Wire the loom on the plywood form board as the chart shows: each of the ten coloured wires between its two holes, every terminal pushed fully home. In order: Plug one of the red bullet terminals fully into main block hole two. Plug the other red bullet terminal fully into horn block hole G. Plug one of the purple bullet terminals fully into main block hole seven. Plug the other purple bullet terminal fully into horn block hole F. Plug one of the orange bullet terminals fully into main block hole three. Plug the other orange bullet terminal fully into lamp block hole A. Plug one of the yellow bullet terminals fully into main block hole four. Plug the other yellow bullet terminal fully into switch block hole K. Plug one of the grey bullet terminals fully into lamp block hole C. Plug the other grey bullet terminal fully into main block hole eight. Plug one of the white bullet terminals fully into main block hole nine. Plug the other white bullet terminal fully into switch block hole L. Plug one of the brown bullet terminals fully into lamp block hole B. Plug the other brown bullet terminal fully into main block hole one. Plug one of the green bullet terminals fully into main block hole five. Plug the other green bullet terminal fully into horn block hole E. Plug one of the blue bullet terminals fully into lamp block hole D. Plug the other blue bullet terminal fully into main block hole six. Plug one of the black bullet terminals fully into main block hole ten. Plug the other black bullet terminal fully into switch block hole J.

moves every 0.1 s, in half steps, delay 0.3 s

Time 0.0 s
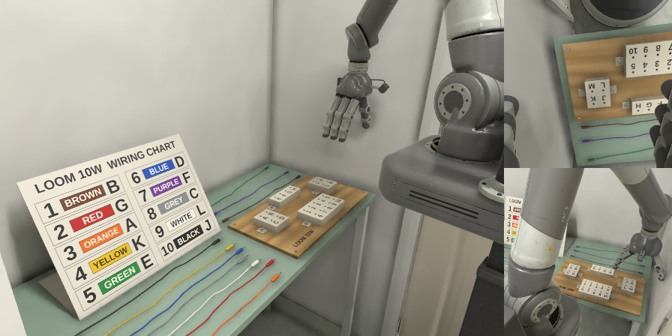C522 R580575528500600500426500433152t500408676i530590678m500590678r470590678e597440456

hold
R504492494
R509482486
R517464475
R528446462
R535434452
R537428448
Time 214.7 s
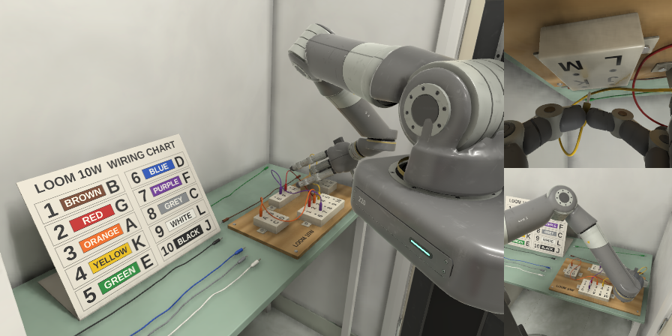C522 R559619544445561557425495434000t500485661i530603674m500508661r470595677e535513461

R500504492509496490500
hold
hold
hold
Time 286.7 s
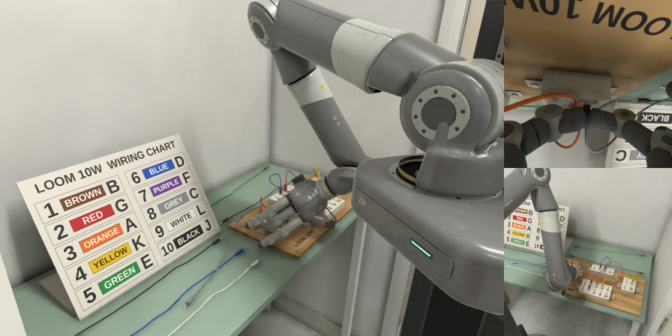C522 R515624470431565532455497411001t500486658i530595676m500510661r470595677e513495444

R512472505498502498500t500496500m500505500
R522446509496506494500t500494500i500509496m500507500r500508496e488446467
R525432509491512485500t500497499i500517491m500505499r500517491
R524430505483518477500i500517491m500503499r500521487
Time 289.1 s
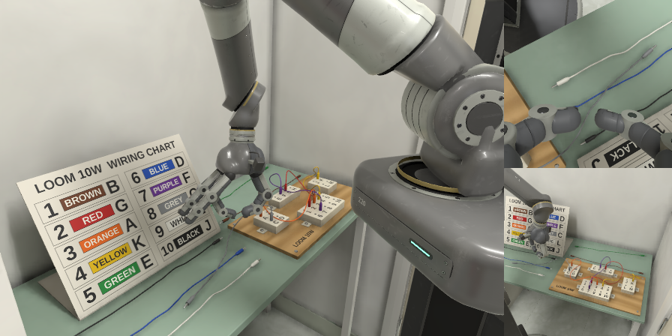C522 R490604431496596471406487468014t500480658i530624657m500517660r470625657e491466384

R450540459468518498500
R450540459468518500500
R454540459468518502500
R458540464470516504500
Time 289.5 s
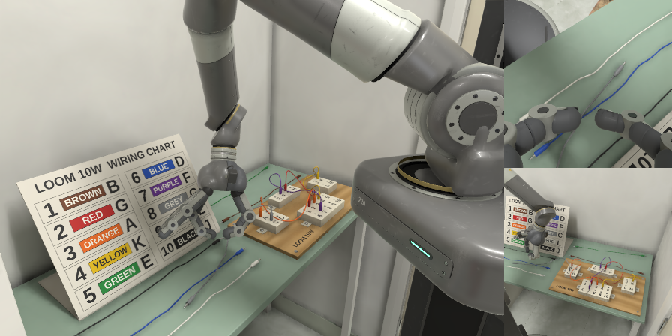C522 R479612421495587451402485484014t500480658i530624657m500517660r470625657e488475393

R464536472478514505500
R471530478484510503500
R485518487492506504500
hold
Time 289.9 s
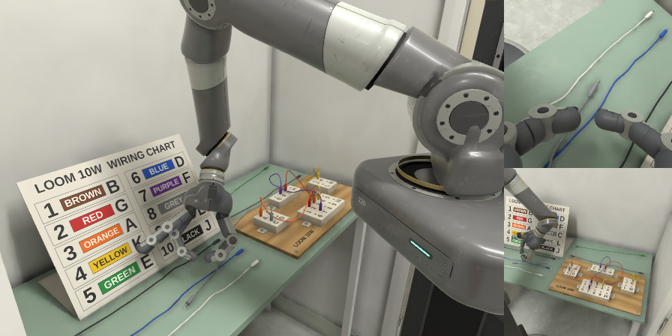C522 R469621412488574434402482498014t500480658i530624657m500517660r470625657e486486405

hold
hold
R500506494
R499516484
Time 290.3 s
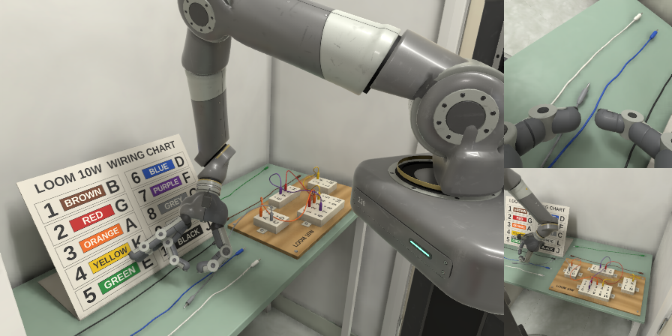C522 R467623411485572432402481501014t500480658i530624657m500517660r470625657e486489407

R498528470
R498536462
R500536466
R499532476
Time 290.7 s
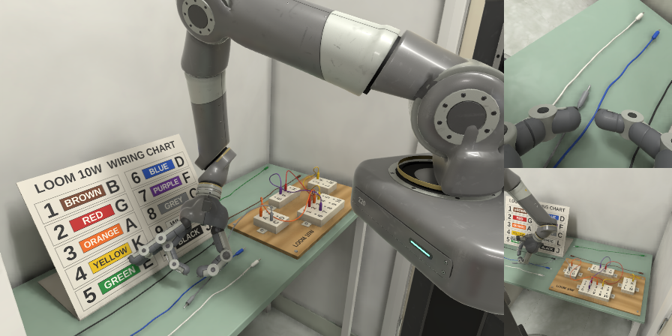C522 R467626407485572432402481501014t500480658i530624657m500517660r470625657e485491406

R499524488
R500518496
R500508500
R500506500
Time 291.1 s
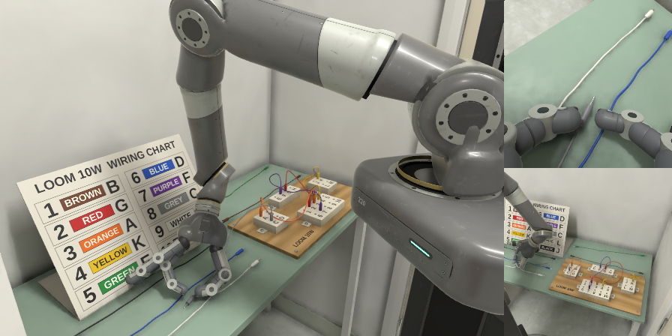C522 R467633402485572432402481501014t500480658i530624657m500517660r470625657e482495405

Rt500500501
hold
hold
Rt500504501m500495500
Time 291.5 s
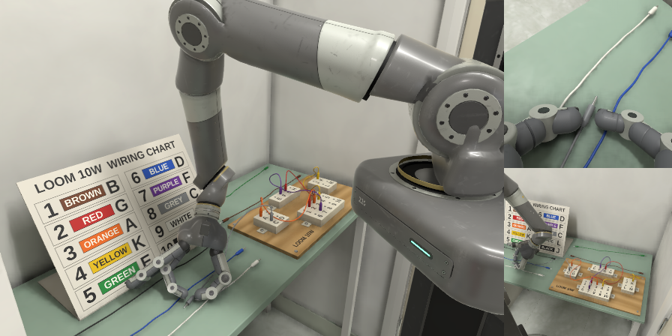C522 R467634402486572432402482501013t500481657i530624657m500517660r470625657e482496404

hold
Rt500504501m500495500
Rt500504501m500495500
Rt500504500m500495500
Rt500501500m500498500
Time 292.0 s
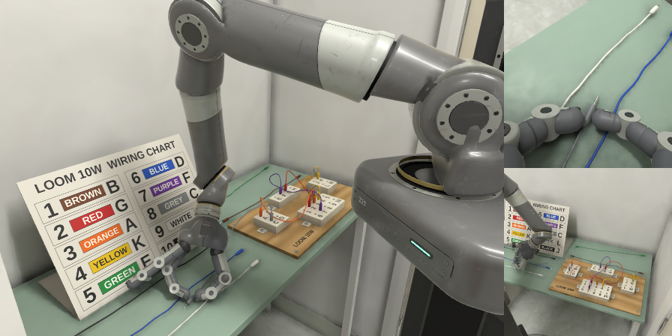C522 R468634402486572432402482501006t500484658i530624657m500513660r470625657e482496404

Rt500503498i500499501m500494497r500498502
Rt500506496i500495504m500489493r500493506
Rt500509495i500491507m500485490
Rr500492506
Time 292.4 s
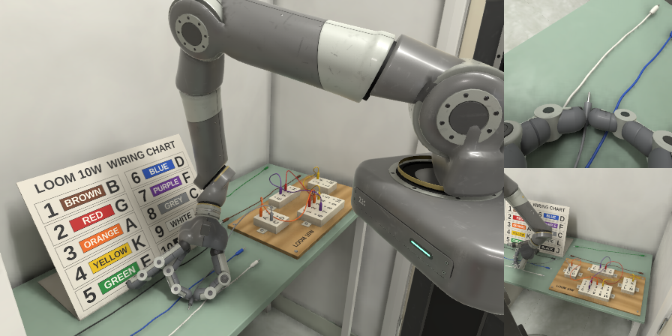C522 R468634402486572432402482501002t500485658i530624657m500510661r470625657e482496404

R496502500i500492506r500492506
R496498500i500492505r500492506
R498492500i500492505r500492505
R500484500i500492505r500492505
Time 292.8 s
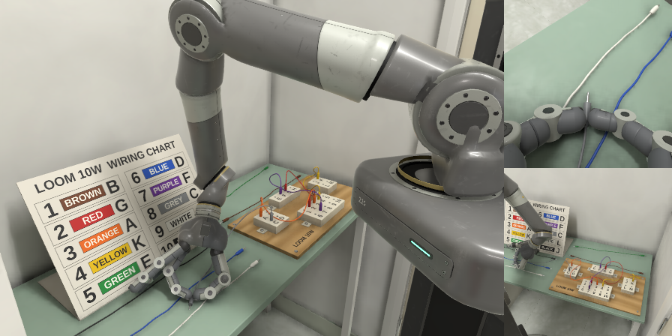C522 R467634402486572432402482501002t500486657i530615664m500510661r470616664e482496404

R500474500t500508496i500492505m500487492r500492505
R500466500t500505498i500492505m500491495r500492505e505474488
R500468500t500504498i500492504m500492495r500492505
R500476500i500493504r500492504
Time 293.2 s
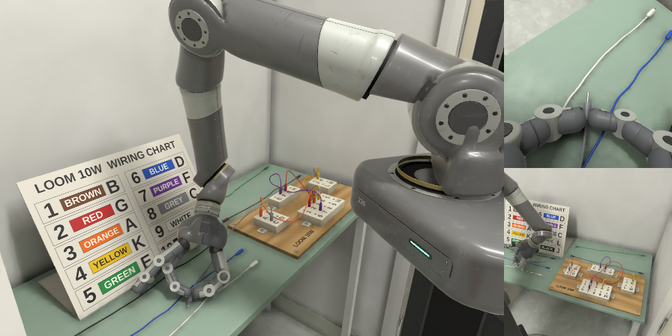C522 R467631402485572432402481501001t500486657i530606671m500510661r470607670e483493404

R502486500i500494503
Ri500496502
R500498500r500497501
hold
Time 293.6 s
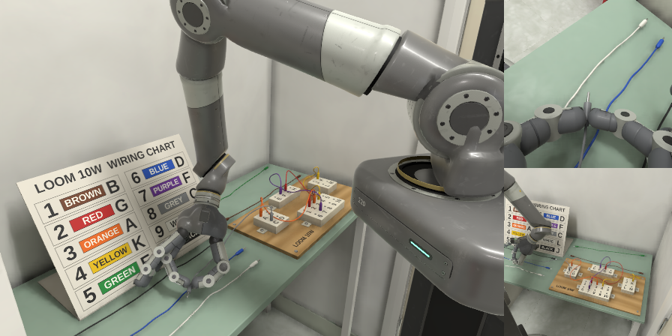C522 R467625402485572432402481501001t500486658i530597676m500510661r470597675e484489402

hold
R517484517510492499500t500505498m500491495
R536468534522484497500
R550454545528480498500t500506497m500490494
R557450551528480500500t500507496m500489493
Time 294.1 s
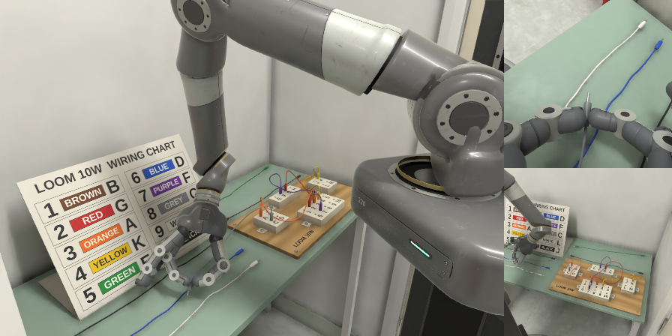C522 R469624403487574434402481498001t500486658i530595676m500510661r470594676e484487401

R561448558528480500500t500508495m500487492
R565448560528480500500t500509495m500485491
R565448560528478502500t500510494m500484490
R565450560528478504500t500511493m500482488
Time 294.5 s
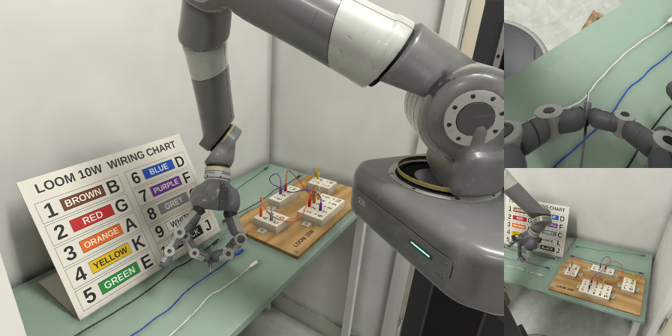C522 R481614415495586449403483481001t500486658i530595676m500510661r470594676e487475391

R565452562528478504500e518462465
R567454562528478504500
R567454560526478505500
R567456562526478507500
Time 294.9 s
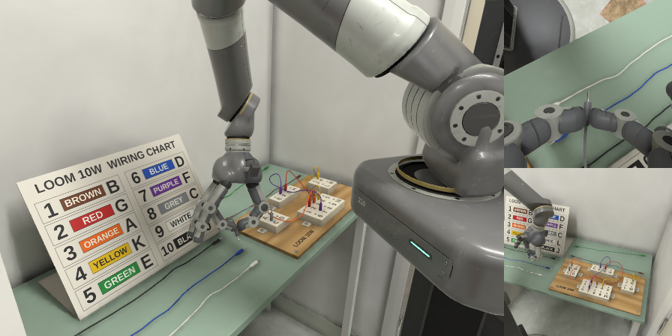C522 R495603429499595468408486463001t500486658i530595676m500510661r470594676e492465384

R568460564527478510500
R568462564527478510500
R570462564525480511500
R570466566523480513500
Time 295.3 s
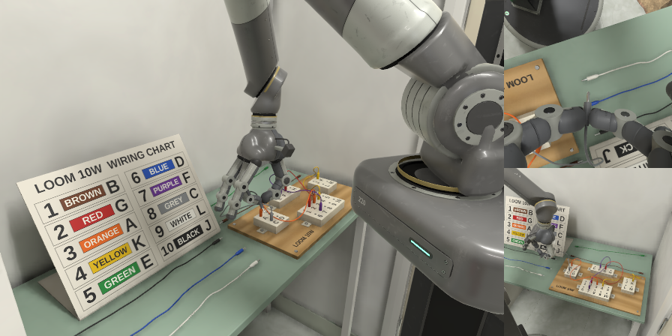C522 R509593443496599486417489446001t500486658i530595676m500510661r470594676e499457382

R572470568523478513500
R572474566525478515500
R572480566523478515500
R574486568521478517500e546494573
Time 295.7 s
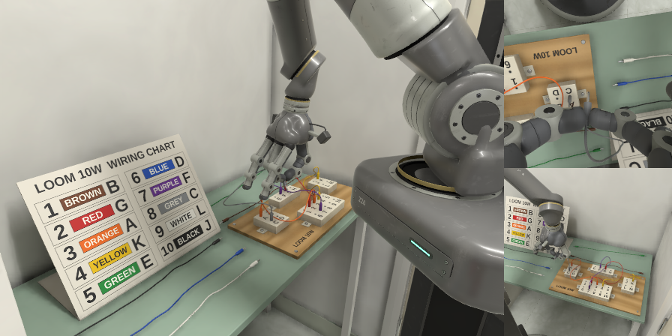C522 R524586458486599502428492431001t500486658i530595676m500510661r470594676e509449389

R572496570521476519500e523522587
R572508568521476519500e504550602
R568522564519478519500e501572618
R563536560517478521500e511588629
